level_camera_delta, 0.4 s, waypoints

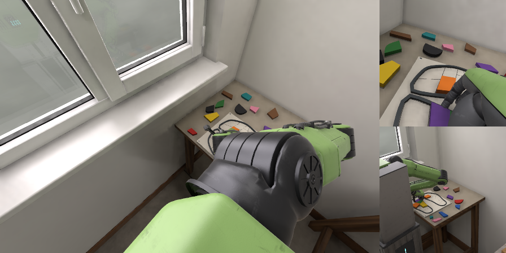R 159 643 365, -16 95 25, 83 -1 56, 35, tips 15 11 125, 15 79 126, 7 43 69, -10 41 61. Base. Head -49 56. Camera 675, 0 82 57, 100 0 0

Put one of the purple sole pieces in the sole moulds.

R500501501500500500505t500496500i500504500m500500500r500500501 B500500500
